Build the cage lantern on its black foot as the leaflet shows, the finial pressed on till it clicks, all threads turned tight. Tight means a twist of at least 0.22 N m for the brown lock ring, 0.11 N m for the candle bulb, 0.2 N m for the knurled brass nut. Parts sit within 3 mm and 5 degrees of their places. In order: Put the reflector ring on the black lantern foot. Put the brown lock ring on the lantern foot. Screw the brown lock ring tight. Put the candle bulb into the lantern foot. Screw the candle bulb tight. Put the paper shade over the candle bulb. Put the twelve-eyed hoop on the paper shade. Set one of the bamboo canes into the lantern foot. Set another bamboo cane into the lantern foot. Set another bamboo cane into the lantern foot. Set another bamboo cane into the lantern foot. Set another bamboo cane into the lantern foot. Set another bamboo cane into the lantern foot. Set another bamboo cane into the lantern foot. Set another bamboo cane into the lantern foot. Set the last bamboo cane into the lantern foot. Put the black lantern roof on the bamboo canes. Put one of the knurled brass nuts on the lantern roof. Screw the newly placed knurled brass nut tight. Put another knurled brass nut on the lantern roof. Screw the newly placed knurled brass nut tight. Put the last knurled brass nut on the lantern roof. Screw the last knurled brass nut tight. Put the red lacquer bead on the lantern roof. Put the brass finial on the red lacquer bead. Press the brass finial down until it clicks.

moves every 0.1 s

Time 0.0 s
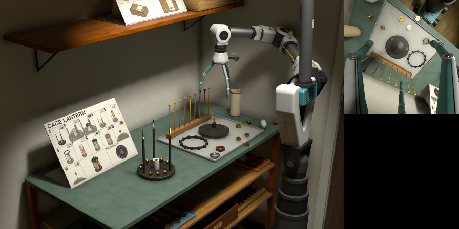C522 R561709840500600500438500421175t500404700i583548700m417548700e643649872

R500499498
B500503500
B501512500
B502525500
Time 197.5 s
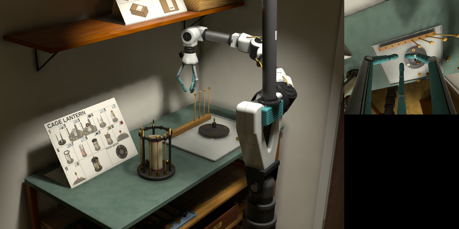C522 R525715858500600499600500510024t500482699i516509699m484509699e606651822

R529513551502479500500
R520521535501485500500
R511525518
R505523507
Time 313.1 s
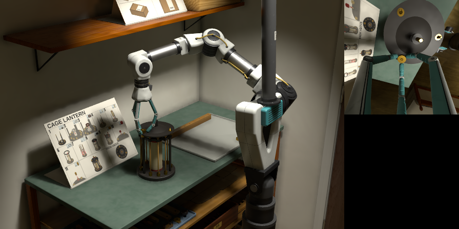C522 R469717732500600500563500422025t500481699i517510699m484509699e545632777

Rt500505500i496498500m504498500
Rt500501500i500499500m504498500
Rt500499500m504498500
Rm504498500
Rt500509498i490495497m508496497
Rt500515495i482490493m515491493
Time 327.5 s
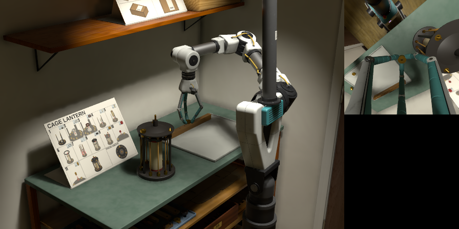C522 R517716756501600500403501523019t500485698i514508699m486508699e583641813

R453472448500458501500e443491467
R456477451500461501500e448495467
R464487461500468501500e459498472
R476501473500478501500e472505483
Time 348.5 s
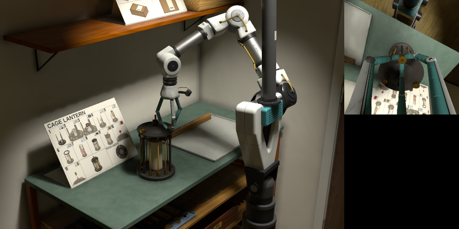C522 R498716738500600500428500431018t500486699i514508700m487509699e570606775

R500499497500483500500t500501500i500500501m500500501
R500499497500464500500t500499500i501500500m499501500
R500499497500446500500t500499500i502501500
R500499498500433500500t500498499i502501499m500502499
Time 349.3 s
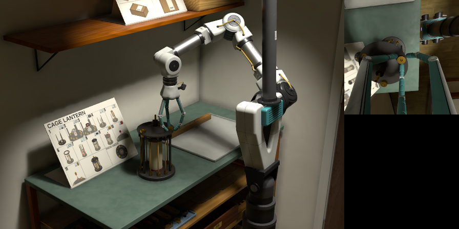C522 R498716737500600500534500406030t500479699i519511700m482511700e567617788

R500499499500425500500e494526520
R500499498500425500500
R500499499500425500500
R500499499500426500500
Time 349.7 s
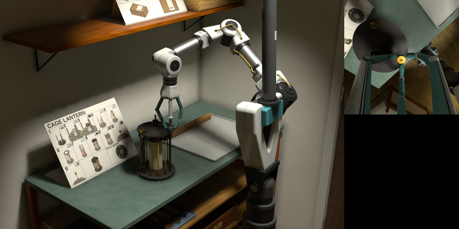C522 R498716737500600500593500464031t500478699i519511700m481511700e565626794

R501499499500426500500e494524514
R500500499500426500500
R501499498500426501500
R500500498500425501500
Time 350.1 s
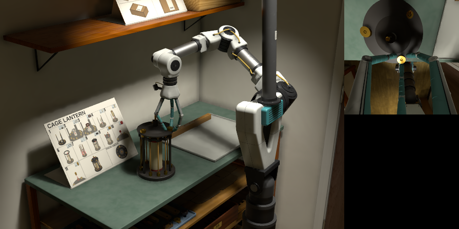C522 R498716738500600500594500535031t500478699i519511700m481511700e563633798

R500499499500425500500e495520508
R500499499501425500500
R500499498501426500500
R501499498500426500500
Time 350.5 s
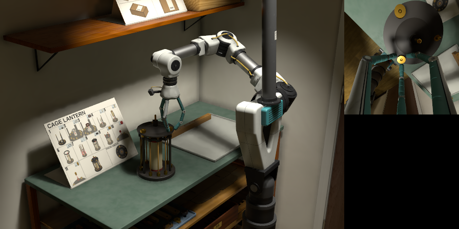C522 R498716738500600500525500597031t500478699i519511700m481511700e561640800

R500499498500426500500e496521508
R500499499500425500500
R500499498500425500500e497517506
R500499498500425500500
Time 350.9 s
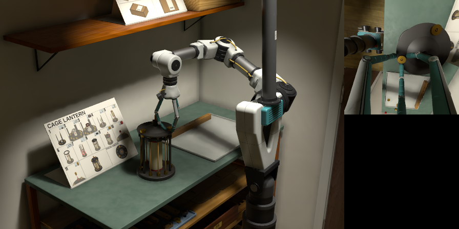C522 R498716737500600499444500583031t500478699i519511700m481511700e559646802

R500499499500426500500
R500500499500426500500e496516503
R500499498500426500500
R500500498500425500500
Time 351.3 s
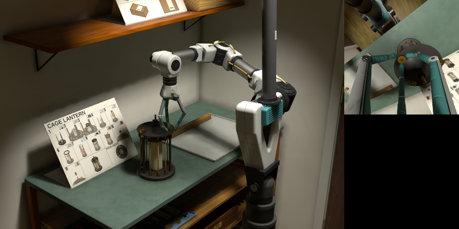C522 R498716738500600499401500514031t500478699i519511700m481511700e558651803

R500499498500429500500
R501500498501449500500
R500499499501471500500
R501499498
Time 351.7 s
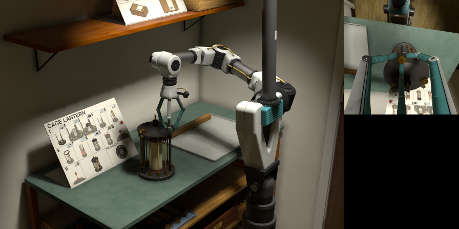C522 R498716738501600500411500455031t500478699i519511700m481511699e556655803

R500499498500497500500
hold
hold
R501499499500504500500t500504500i495497499m504498500
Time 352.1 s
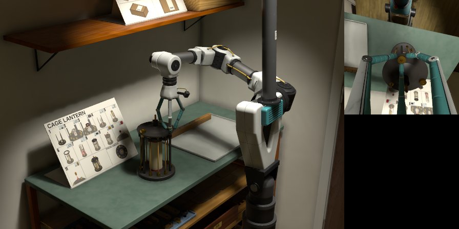C522 R498716737501600500414500450031t500478699i519511700m481511699e556655803

R501499499500509500500e504496502
R500499499500519500500t500504500i495497500m504498500
R500499498500529500500t500504500i500501500m504497500
R500499498500546500500t500504500i500501500m500499500
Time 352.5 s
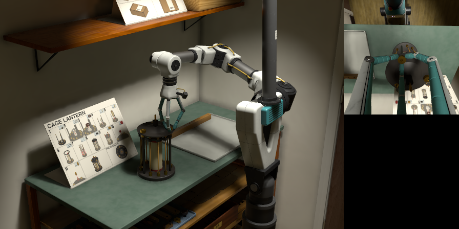C522 R498716737500600499404500471022t500484699i516509700m485509700e557654803

R500499499500561500500t500504501
R501499499500572500500t500504498i493495498m507495497e507485500
R500499498500577500500t500509496i485491495m515492495
R500499498500578500500t500510496m514492495
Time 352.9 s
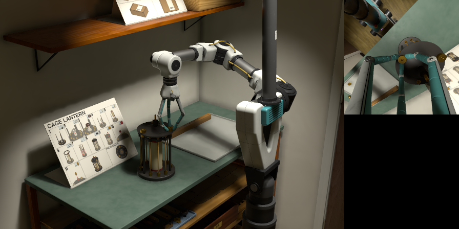C522 R498717738500600499412501548018t500485699i515508699m487507699e558650803

R500499498500578500500i485492494
R500498498500578500500e506483497
R500499498500578500500i486493495m512494496
R500498499500579500500
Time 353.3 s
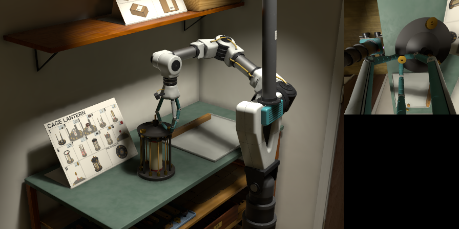C522 R498717737500600499470501595018t500485699i515508699m487506699e560644802

R500499499500579500500i485493495e507482496
R500499499500579500500i487493495m512495496
R500499499500578500500t500511496i485492494m514494495e507479493
R500499499500578500500t500513496i483491494m516493494
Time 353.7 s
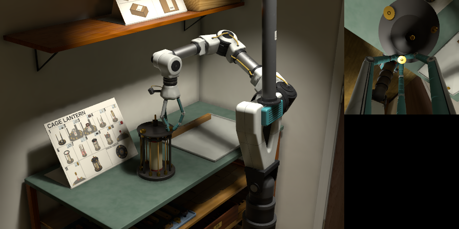C522 R498717737500600499555501583018t500485699i515508699m487506699e562638800

R500498500500578500500t500514495i481489493m518492493
R501498500500578500500e507477490
R501499500501578500500
R501499500501579499500
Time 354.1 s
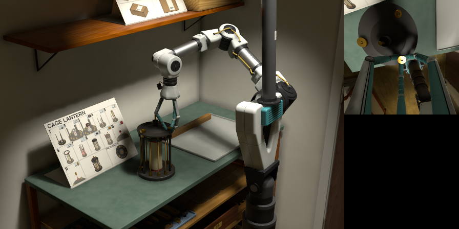C522 R498717737499600500600501499018t500485699i514508699m487506699e564630797

R501499500500579499500e507476486
R501498500500579500500
R502498499500578500500
R502498499500578500500
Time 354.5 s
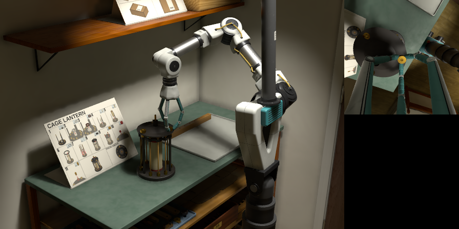C522 R498717737500600500562500422018t500485699i514508699m487506699e566622791

R502498499500578500500e507474480
R502498499500578500500
R502499498500578499500
R502499498500578499500
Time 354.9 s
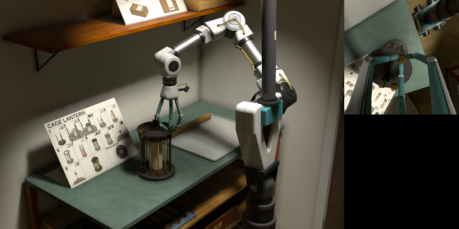C522 R498717738500600500479500402018t500485699i514508699m487506699e568613785

R502499498500574499500t500513496i482488492m519492493e506474471
R502498498500554500500
R502498498500530500500
R501498498500512500500
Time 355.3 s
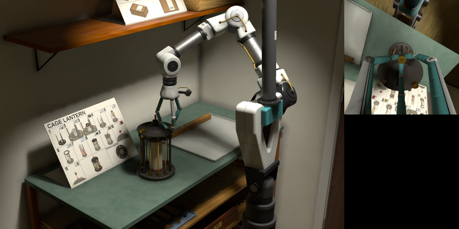C522 R498717738500600500429500429018t500485699i515508699m487506699e570606777

hold
hold
Rt500510497i484489493m515493494
R501498497500496500500t500505498i492495497m508496497
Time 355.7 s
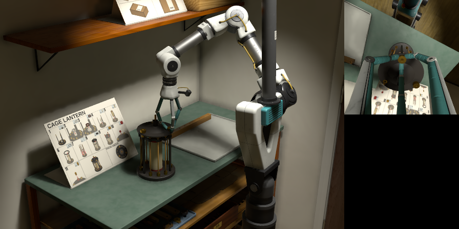C522 R498717738500600500428500431018t500485699i515508699m487507699e570606776

R501498497500489500500t500501500i500500501m501500500
R501499498500474500500t500499500i501501500m500501500
R501499498500453500500t500499500i502501500m499501500
R501499498500436500500t500498499i502501499m500502499
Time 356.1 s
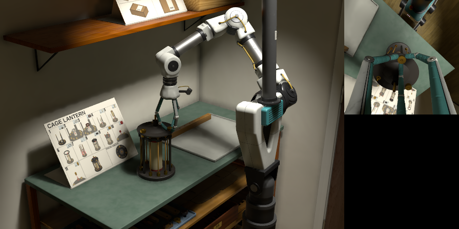C522 R498716738500600500447500415022t500483699i516509700m484507700e569608779

R501499498501426500500t500498500i503501500m500502500
R500499499501423500500t500497500m499502499
R500499499501422500500
R500500499500422500500m499501500e493528522
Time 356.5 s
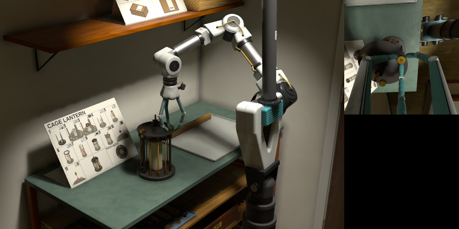C522 R498716738500600500539500408028t500480699i519510699m482510699e567618788

R500499499500422500500t500499500i501501500m499501500
R500499498500422500500m499501501
R500499498500422500500t500499501
R500499498500422500500t500499501e494525515
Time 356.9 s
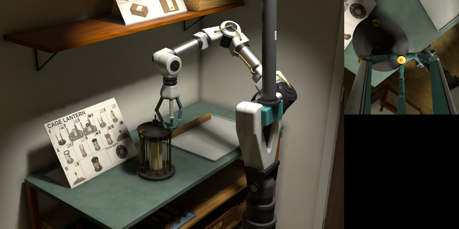C522 R498716738500600500592500462030t500479699i520511700m481511700e565626794

R500499499500421500500m499501500
R501499498500421500500t500498500
R501500499501421501500t500499500e495524512
R500500499500422501500
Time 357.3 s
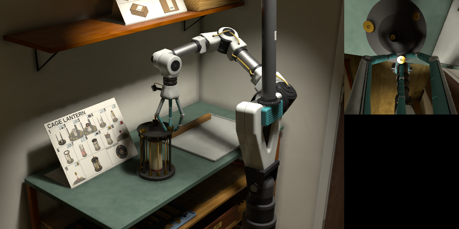C522 R498716738500600500588500548032t500477700i520511700m480511700e562634798

R500499498500422500500
R500499498500422500500e495522509
R500499499500422500500
R500499499500422500500
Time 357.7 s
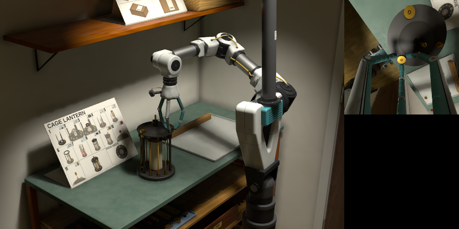C522 R498716738500600499519501598032t500477700i519511699m480511700e561641801

R501499499501422500500e495520506
R500500498500421500500
R500499498500421500500e497516505
R500500499500421500500
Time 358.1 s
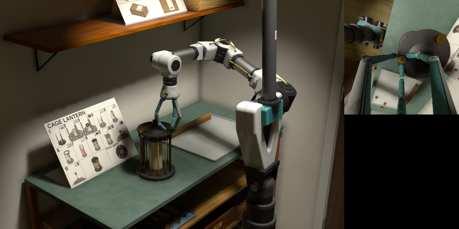C522 R498717738500600499435501576032t500477700i519511699m480511700e559648803

R499499499500422500500
R499499499500422500500
R498499499500422500500e495515502
R499499499500435500500
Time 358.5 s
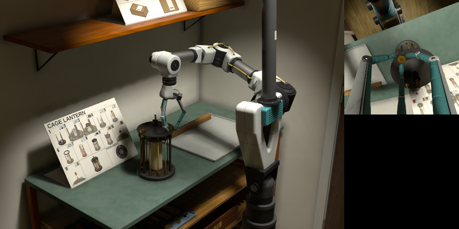C522 R498716738500600499400500498032t500477700i519511699m480511700e557653803

R500499499501458500500
R500499498
Rm500501500
hold
